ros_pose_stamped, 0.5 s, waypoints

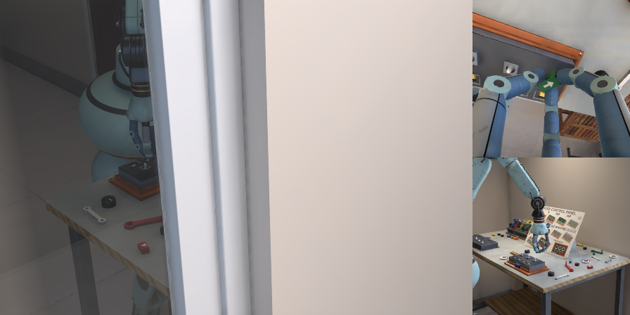R 314 -240 105, 0 0 -100, -20 -98 -1, 16, tips 0 -16 147, 14 8 146, -14 8 147. Base. Camera 1733 -1183 905, -68 58 -44, 66 75 -4
pose: {position: {x: 0.3136, y: -0.2396, z: 0.1046}, orientation: {x: -0.995, y: 0.101, z: -0.002, w: 0.003}}
gripper: {position: 0.0162}
thumb: {thumb_x: 0.0000, thumb_y: -0.0162, thumb_z: 0.1468}
index: {index_x: 0.0137, index_y: 0.0081, index_z: 0.1458}
middle: {middle_x: -0.0139, middle_y: 0.0084, middle_z: 0.1474}
base: {forward: 0.0000, left: 0.0000, turn_left: 0.000}

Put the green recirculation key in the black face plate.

pose: {position: {x: 0.3139, y: -0.2396, z: 0.1046}, orientation: {x: -0.995, y: 0.101, z: -0.002, w: 0.003}}
gripper: {position: 0.0016}
thumb: {thumb_x: 0.0000, thumb_y: -0.0088, thumb_z: 0.1439}
index: {index_x: 0.0085, index_y: 0.0043, index_z: 0.1429}
middle: {middle_x: -0.0048, middle_y: 0.0006, middle_z: 0.1423}
base: {forward: 0.0147, left: 0.0579, turn_left: 0.000}
